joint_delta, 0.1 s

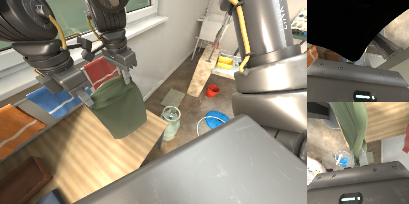R joints 133 9 -108 105 -68 38 67, 457 -66 449, 0 0 -100, 88 48 0, 10. L joints 136 14 -98 119 -68 40 139, 381 71 475, 0 -1 -100, -88 -48 0, 13. Torso joints 794. Base. Head -25 53. Camera 118 -31 722, 55 -26 -79, -42 -91 0

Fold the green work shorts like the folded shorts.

R501500500500500500500496 L501500500500500500500494 B500500500
